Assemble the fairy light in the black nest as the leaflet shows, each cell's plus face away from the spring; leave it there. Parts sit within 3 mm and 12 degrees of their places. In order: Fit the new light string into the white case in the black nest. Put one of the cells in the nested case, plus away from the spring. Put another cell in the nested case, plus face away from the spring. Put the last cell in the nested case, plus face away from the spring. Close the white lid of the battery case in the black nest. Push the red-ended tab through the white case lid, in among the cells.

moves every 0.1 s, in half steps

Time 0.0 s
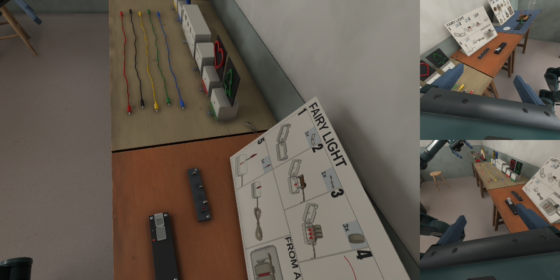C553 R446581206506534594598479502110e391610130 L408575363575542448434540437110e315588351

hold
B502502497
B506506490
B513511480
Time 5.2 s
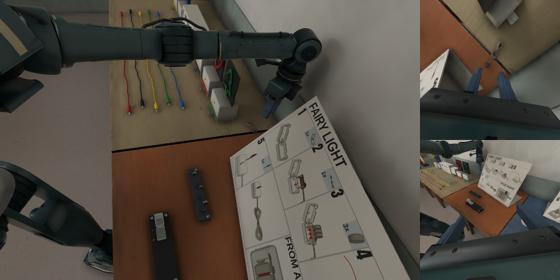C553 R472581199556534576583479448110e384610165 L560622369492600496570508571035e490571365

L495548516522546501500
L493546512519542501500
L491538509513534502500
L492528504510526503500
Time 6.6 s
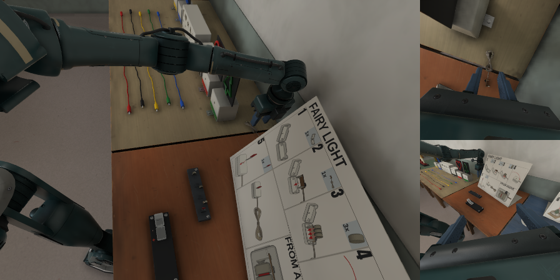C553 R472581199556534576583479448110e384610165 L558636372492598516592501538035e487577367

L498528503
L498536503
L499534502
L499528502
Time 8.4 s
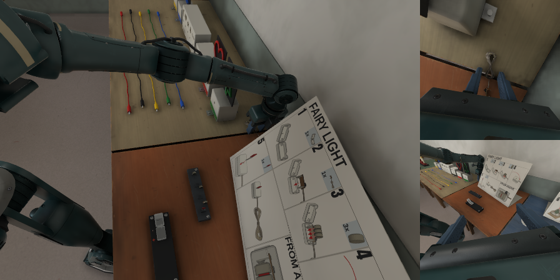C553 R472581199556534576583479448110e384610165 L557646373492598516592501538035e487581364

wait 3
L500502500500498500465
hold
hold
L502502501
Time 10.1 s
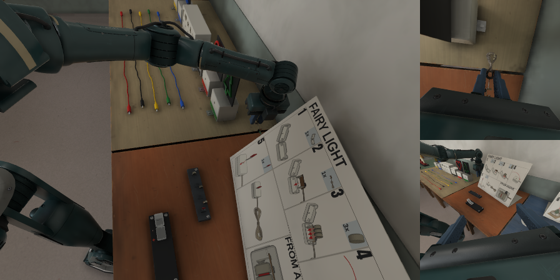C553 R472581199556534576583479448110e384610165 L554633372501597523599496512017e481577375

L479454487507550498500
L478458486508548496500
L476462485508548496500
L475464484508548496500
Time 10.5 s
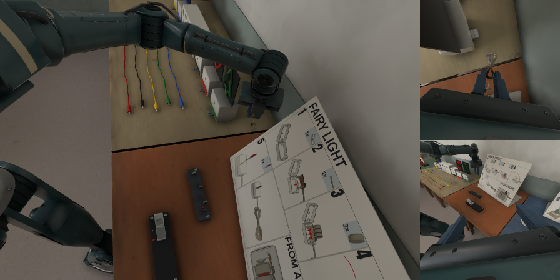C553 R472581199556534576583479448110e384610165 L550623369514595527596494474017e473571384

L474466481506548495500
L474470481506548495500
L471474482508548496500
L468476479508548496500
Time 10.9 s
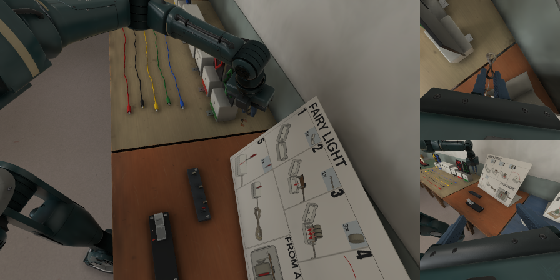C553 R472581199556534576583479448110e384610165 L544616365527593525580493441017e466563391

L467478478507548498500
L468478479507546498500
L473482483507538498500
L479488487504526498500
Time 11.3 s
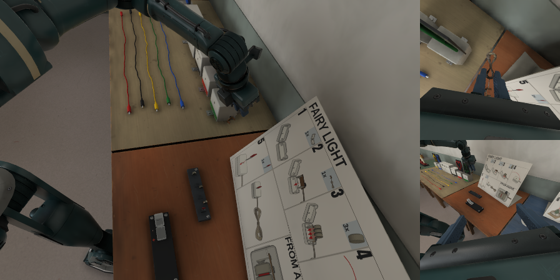C553 R472581199556534576583479448110e384610165 L537611360537591520556495417017e458554395

L489494495501514498500
hold
L500502500
hold
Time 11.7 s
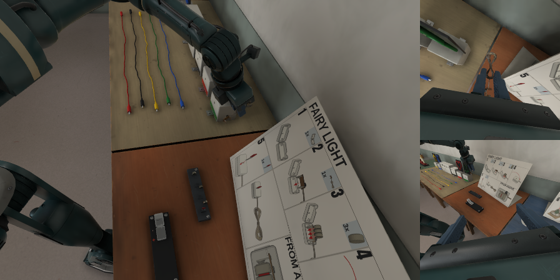C553 R472581199556534576583479448110e384610165 L536611360539590518551495414017e456552396

hold
hold
B496499502
B486498507
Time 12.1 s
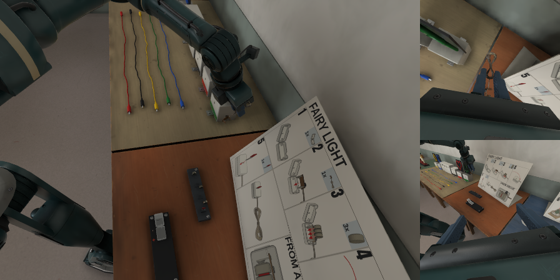C553 R471581199555535576583479449110e384610165 L535611360539590518551496414017e456552396

B472496515
B459493522
B448491527
B443490529
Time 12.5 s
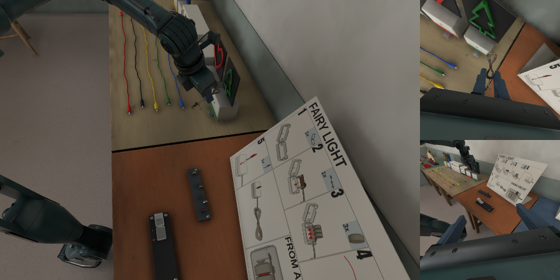C553 R457581207550534579587479455110e374610167 L509611372537590521557495418017e432552402

B443490530
B447491528
B455493524
B467495518
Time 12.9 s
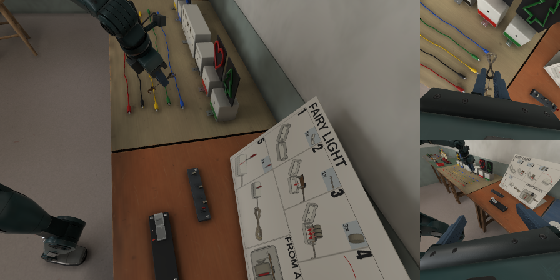C553 R440581216544534583590479462110e360610168 L479611384536590524563495423017e398552408

L503502500502500501500 B481497511
hold
hold
hold
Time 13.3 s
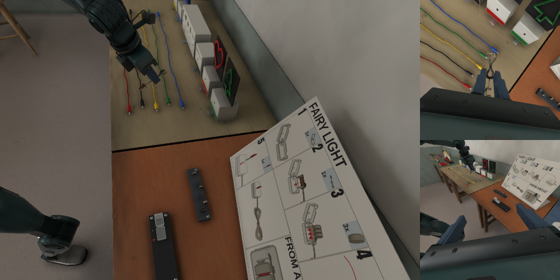C553 R438581217543534584590479463110e357610169 L475611386535590525564496424017e390552409

hold
hold
hold
hold
L501504478499506502500
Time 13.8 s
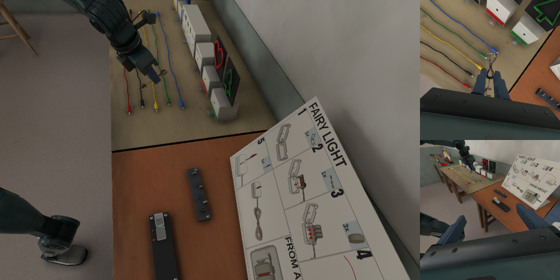C553 R438581217543534584590479463110e358610169 L475611386535590525564496424017e391553409

L500506453500512503500
L503512425501520506500
L504518404500526507500
L505522395499530509500
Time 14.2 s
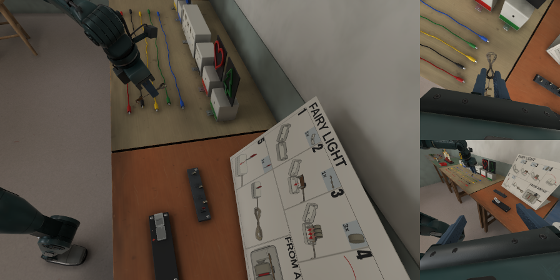C553 R438581217543534584590479463110e357610169 L475614371535592520553498415017e397561406

L506524393500534510500
L509530393500538510500
L511536394499540512500
L514546399499544514500
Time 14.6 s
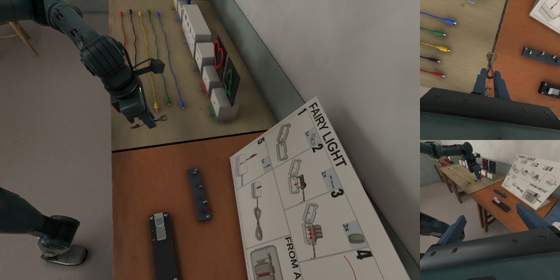C553 R438581217543534584590479463110e357610169 L477620348531594510528501404017e410575397

L518554407499548514500
L521560424499550514500
L521558444499548512500
L519548467499538509500
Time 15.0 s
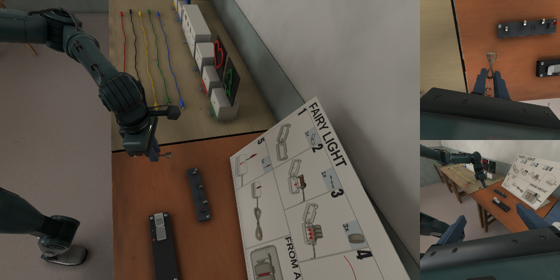C553 R438581217543535584590479463110e357610169 L482633331523597500492502400017e420584387

L515536483500526507500
L510524493499518504500
L505516496500512503500
hold
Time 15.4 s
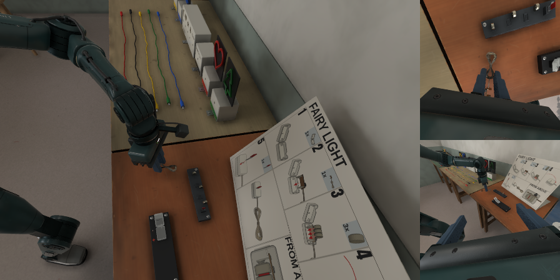C553 R438581217543534584590479463110e357610169 L484639328518598497476501403017e422586384

hold
hold
L502500501
hold
hold
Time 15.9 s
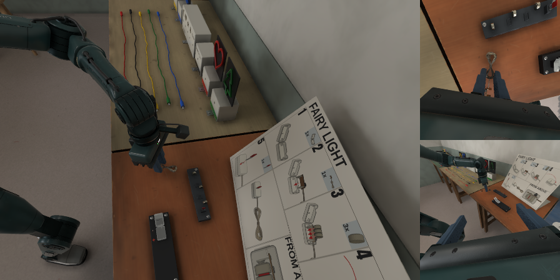C553 R438581217543534584590479463110e357610169 L484639329518598497476502403017e422586384

hold
L495514504500496500500
L492528511500492500500
L495532511
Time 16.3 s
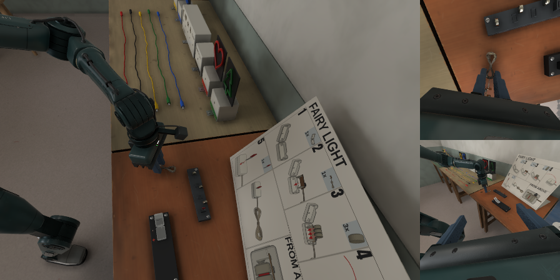C553 R438581217543534584590479463110e357610169 L483643330518598498480502402017e421586384

L496526505
L497514500500498500500
hold
hold
hold
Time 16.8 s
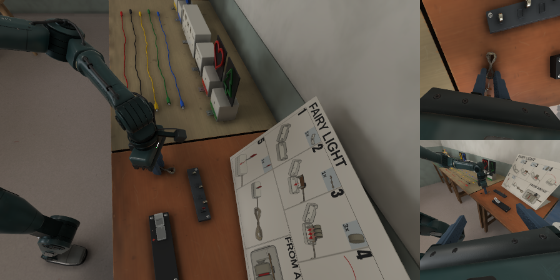C553 R438581217543534584590479463110e357610169 L483645330518598498481502402017e420587384

L500504500
L500510500
L500512500
L500500500
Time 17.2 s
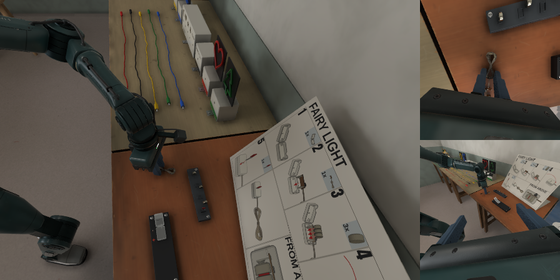C553 R438581217543534584590479463110e357610169 L483646330519598498481501402017e420588384

hold
hold
hold
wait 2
L502500501500500500515
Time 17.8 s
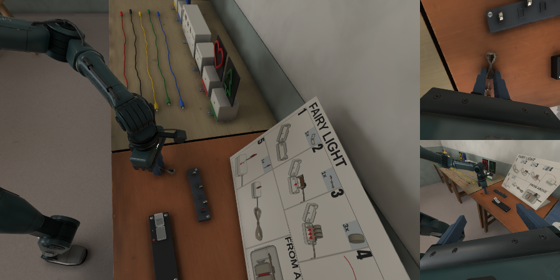C553 R438581217543534584590479463110e357610169 L483646330518598498481502402017e420588384

hold
hold
hold
L501498498
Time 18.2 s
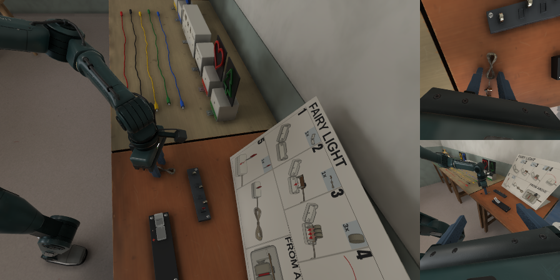C553 R438581217543534584590479463110e357610169 L483646330518598498481502402032e420588384

L500480500500498500500
L499460502501492498504
L496456502504474491500
L490468503509456484500
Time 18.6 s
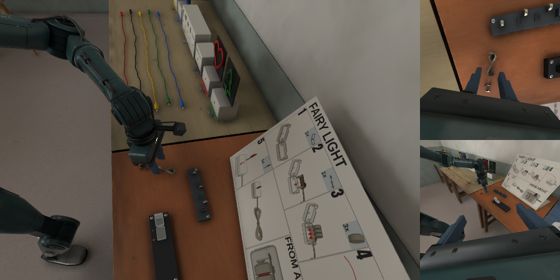C553 R438581217543534584590479463110e357610169 L483639331521598501490503401036e420586385

L488478503513446482500
L486484502514444481500
L488488503514444481500
L485490504514442481500
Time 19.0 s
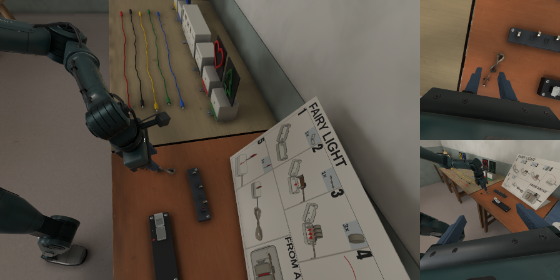C553 R438581217543534584590479463110e357610169 L480636331529594519526511404036e422589381

L485492504514442481500
L486494502514442481500
L486498502514444481500
L486500502513446482500e529494467
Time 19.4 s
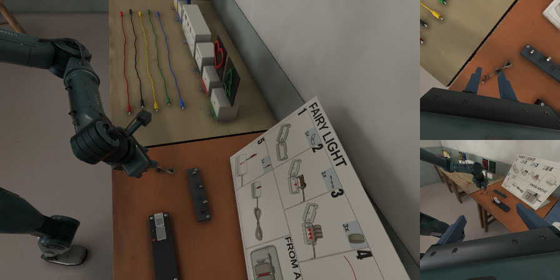C553 R438581217543534584590479463110e357610169 L477634332528585544569514429036e425594373

L484502501512448484500e554444477
L485502504513444482500e567418477
L484504505514444481500e559426466
L485506504513446482500e550438459
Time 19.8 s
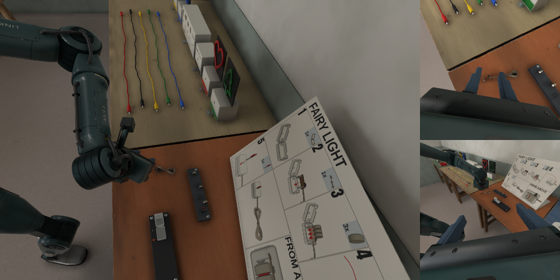C553 R438581217543534584590479463110e357610169 L473635332518576562593508464036e437581367

L486504502511454485500e534458463
L490502500507466488500e521476471
L493504500503478492500e511488481
L496504499502486497500
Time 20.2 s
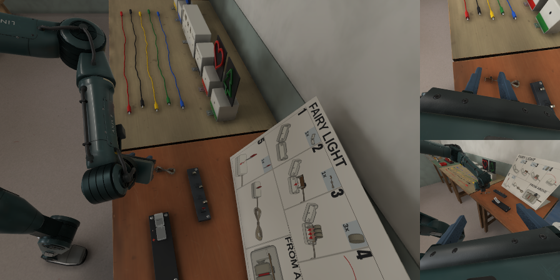C553 R438581217543534584590479463110e358610169 L471636332506571570600501490036e443574361

hold
L500500500500498500500
hold
hold
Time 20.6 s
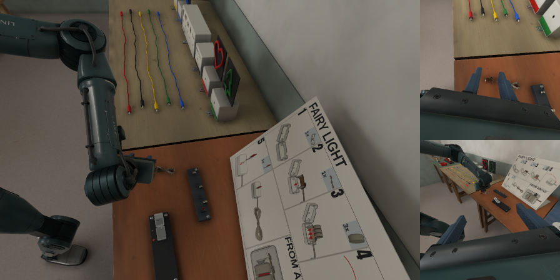C553 R438581217543534584590479463110e357610169 L471636332504571571600500494036e443574360

hold
L504514498499500502491e506490492
L507528498e509484487
L505532496497500500500e508492486
